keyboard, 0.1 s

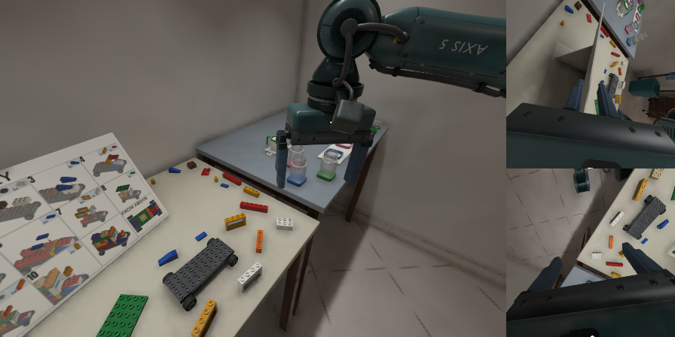R 107 197 284, 0 100 0, -100 0 -8, 110. L -530 202 349, 64 65 41, 77 -50 -40, 26. Base. Camera 489, 0 53 85, 100 0 0

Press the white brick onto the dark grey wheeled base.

L> a3 r2 s1
